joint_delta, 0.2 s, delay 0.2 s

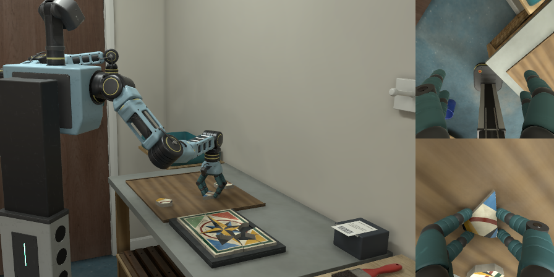R joints -14 42 17 96 -136 92 85, 348 -489 28, 0 0 -100, 6 100 0, 32, tips 19 -25 130, 19 23 130, -19 27 130, -19 -25 130. L joints 100 20 -87 79 -82 98 -30, 512 54 327, 0 0 -100, 0 -100 0, 112, tips 19 66 131, 19 -66 131, -19 -66 131, -19 66 131. Torso joints 831. Base. Camera -1296 -1051 636, 92 33 -22, 34 -94 2

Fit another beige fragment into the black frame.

R474513541542523535501484t500510498i500488497m500489498r500508499 L500500500501500500500500 B500500500
